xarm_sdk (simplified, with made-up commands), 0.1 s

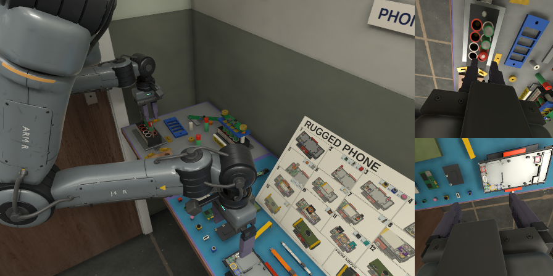R 240 -330 925, 0 0 -100, 0 -100 0, 94. L 277 265 910, 0 0 -100, 100 0 0, 24. Base. Camera -1 -640 1497, 40 69 -60, 86 -51 -2
right.set_servo_cartesian([239.7, -329.8, 925.5, -180.0, 0.0, 0.0])
right.set_gripper_position(850)
left.set_servo_cartesian([276.9, 265.4, 910.3, 179.9, 0.1, 90.0])
left.set_gripper_position(219)
base.move(0.0, 0.0, 0.0)

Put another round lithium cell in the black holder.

right.set_servo_cartesian([240.0, -330.1, 925.4, -180.0, 0.0, 0.0])
left.set_servo_cartesian([285.8, 230.0, 932.3, 180.0, 0.1, 90.0])
left.set_gripper_position(292)
